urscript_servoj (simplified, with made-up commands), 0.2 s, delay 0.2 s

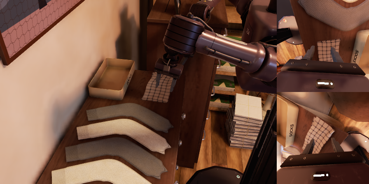R joints 107 70 -114 140 -66 -22 34, 396 -205 85, 40 11 -91, -77 -50 -40, 59. L joints 111 13 -110 109 -69 7 85, 420 2 92, 13 -1 -99, 98 -18 13, 56. Torso joints 818. Base. Camera 332 947 766, 17 -78 -60, -98 -21 0
right: servoj([1.8688, 1.2169, -1.9871, 2.4471, -1.1435, -0.3818, 0.6016])
right: rq_move(119)
left: servoj([1.9333, 0.2344, -1.9253, 1.9050, -1.2033, 0.1166, 1.4765])
left: rq_move(125)
set_torso([0.818])
set_base([0.000, 0.000, 0.0000])

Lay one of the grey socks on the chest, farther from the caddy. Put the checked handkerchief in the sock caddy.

right: servoj([1.8854, 1.0362, -1.9324, 2.3038, -1.1900, -0.1768, 0.4024])
right: rq_move(69)
left: servoj([1.9295, 0.2810, -1.9669, 1.7507, -1.2193, 0.2802, 1.2327])
